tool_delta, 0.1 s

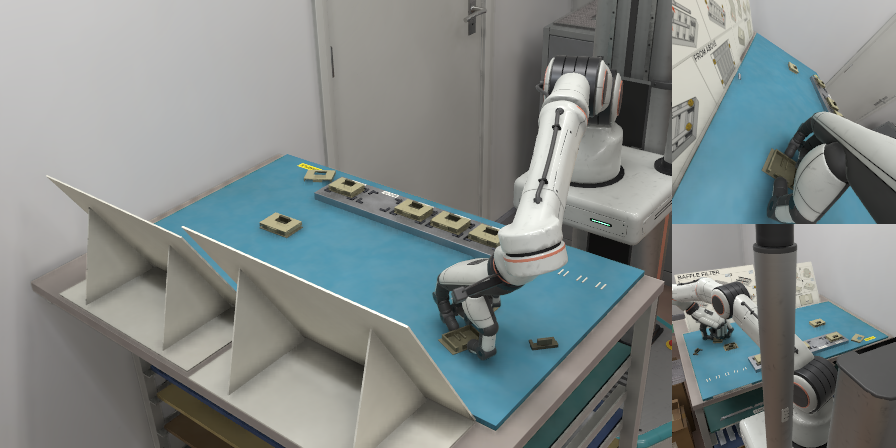R 154 896 1140, -1 100 1, -43 -2 90, 22, tips 24 36 154, 24 97 156, 9 61 98, -14 57 88, -30 57 79. Base. Camera 904, -4 50 87, 100 7 0

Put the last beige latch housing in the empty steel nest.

R500500501500500500485t501505499i501495499m500500496r500501496l500501497 B500500500
